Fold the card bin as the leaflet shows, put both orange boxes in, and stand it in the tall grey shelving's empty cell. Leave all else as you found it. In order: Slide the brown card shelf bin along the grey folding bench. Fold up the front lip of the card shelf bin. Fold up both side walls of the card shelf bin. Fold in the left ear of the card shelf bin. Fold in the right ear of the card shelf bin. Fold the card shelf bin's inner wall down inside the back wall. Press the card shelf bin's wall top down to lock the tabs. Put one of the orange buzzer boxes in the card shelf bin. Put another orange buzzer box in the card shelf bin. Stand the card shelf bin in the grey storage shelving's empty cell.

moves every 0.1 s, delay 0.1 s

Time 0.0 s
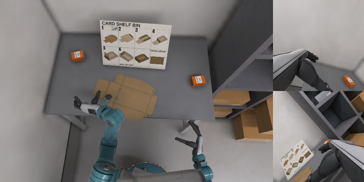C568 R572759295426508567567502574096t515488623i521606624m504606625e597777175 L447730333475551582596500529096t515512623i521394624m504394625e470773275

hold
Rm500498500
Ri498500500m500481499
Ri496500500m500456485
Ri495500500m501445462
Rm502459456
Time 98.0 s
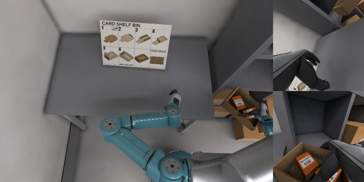C568 R667767331461580544574500567096t516476617i521615618m504615620e685765231 L555759336476593528452513413066t515494624i521413626m504413626e482715287

R525500501500517500500e491504504
R525500503500517500500e492503507
R526500504500517500500e491503510
R525500506500517500500e489504514
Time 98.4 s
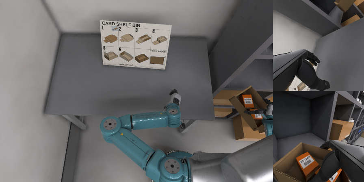C568 R679767332473580553589500546096t516476617i521615618m504615620e681766232 L555759336476593528452513414066t515494624i521413626m504413626e482715288

R523500511500517500500i499472506m501482503e489504520
R522500516500517499500e492502527
R520500524500517499500e502498534
R518500531500517500500e504496541
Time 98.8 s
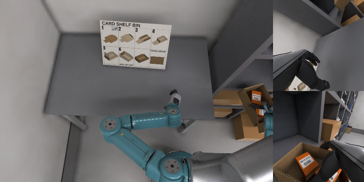C568 R689767337488581558598499522096t516475617i522615618m504615620e677768240 L554759336476593528452513413066t515494624i521413626m504413626e482715288

R514499538500514500500e497494546
R508500542500511500500e498490547
R504500544500510500500e502486546
R504500544500510500500e498484545
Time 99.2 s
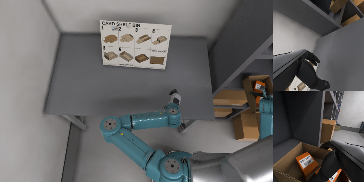C568 R695767357501581559600500500096t516475617i522615618m504615620e678763264 L554759336476593528452513413066t515494624i521413626m504413626e482715288

R503500544500507500500e496482542
R502500543500504500500e501479538
R502500541i499471506e502479534
R502501540e498479531
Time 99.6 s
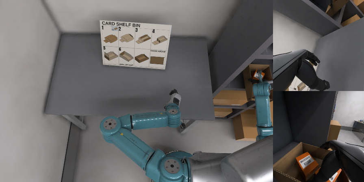C568 R696768373506581558600499491096t516475617i522615618m504615620e677757278 L554759336476593528452513413066t515494624i521413626m504413626e482715288

R500502540e500476531
R501501540501500500500e500472531
R502502539
R501504536
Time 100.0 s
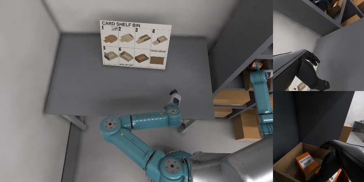C568 R697769393506581558600499491096t516475617i522615618m504615620e675743295 L555759336476593528452513413066t515494624i521413626m504413626e482715288

R500508523
R499511510
R499511502
R499507500
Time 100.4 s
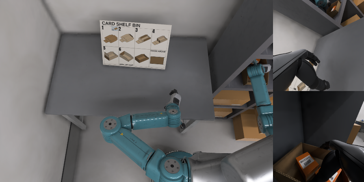C568 R698772399506581559600499491096t516475617i522615618m504615620e673737300 L555759336476593528452513413066t515494624i521413626m504413626e482715288

R499504500
hold
hold
Rt501515506i498478506m500486503
Rt499504502i499493503m500495501
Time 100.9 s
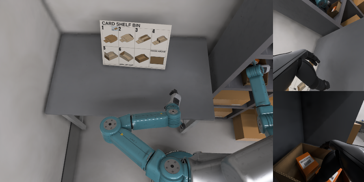C568 R697773399506581559600498491096t517475617i522615618m505616620e672738300 L554759336476593528452513413066t515494624i521413626m504413626e482715287

Rt500500499i500501500m500501500
Rt500499499i500501499m500501499
Rt500498499i500501499m500501499
Rt496498498i500501498m500501498
Rt499495496i499504496m500506495
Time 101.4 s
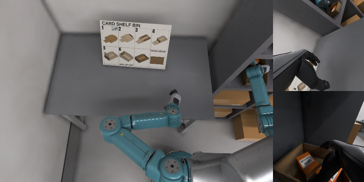C568 R697773399506581559600499491096t517473615i523618617m505619618e672738300 L554759336476593528452513413066t515494624i521413626m504413626e482715287

Rt495493493i499509492m499510492
Rt498494493i499508494m499507494
Rt498497494i499504497
Rt499500497i499500500
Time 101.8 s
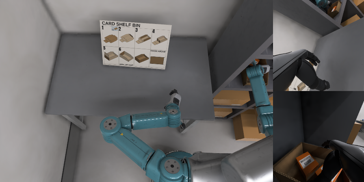C568 R697774399506581559600499491096t514465607i522627609m504627611e672738300 L555759336476593528452513413066t515494624i521413626m504413626e482715288

Rm500500501
Rt500501501
Rt501500501
Rt501501501
Rt501501502
R500495499
R500489497
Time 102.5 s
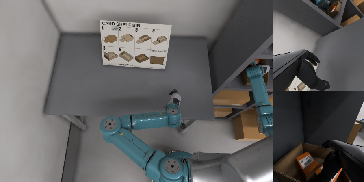C568 R697773399506581559600499491096t515466608i521626610m504627612e672738300 L554759336476593528452513413066t515494624i521413626m504413626e482715288

R500482491t500501501
R499479483
R499484467
R498492453e517531465
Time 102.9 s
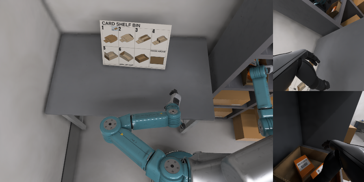C568 R697766393506581559600499491096t515467609i521626610m504627612e674741297 L554759336476593528452513414066t515494624i521413626m504413626e482715288

R498496446
R498496446 L500500500
R498497446
R498497446e512518461
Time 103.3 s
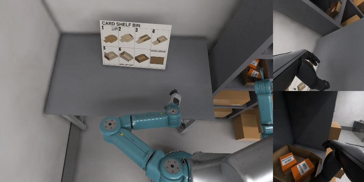C568 R696763368506580559600499492096t515467609i521626610m504627612e682756276 L554759336476593528452513414066t515494624i521413626m504413626e482715287

R498497445e513515461
R498497447e511512462
R498498457e507509469
R498498470e505505478
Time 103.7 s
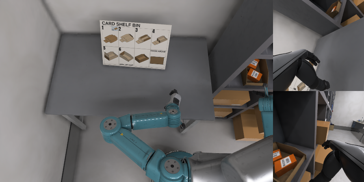C568 R695762348506580559600499492096t515467609i521626610m504627612e686761263 L554759336476593528452513414066t515494624i521413626m504413626e482715287

R499500484
hold
hold
R500500500
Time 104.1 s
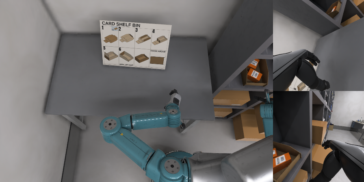C568 R695762342506581559600499491096t515467609i521626610m504627612e687762257 L554759336476593528452513413066t515494624i521413626m504413626e482715287

hold
hold
hold
hold
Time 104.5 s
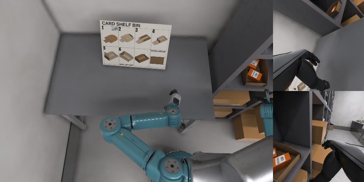C568 R695762342506581559600499491096t515467609i521626610m504627612e687762257 L554759336476593528452513413066t515494624i521413626m504413626e482715287

hold
hold
hold
hold
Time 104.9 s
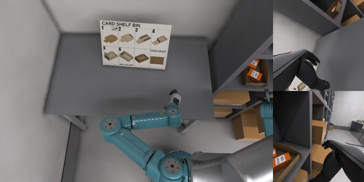C568 R695762342506581559600499491096t515467609i521626610m504627612e687762257 L554759336476593528452513413066t515494624i521413626m504413626e482715287

done
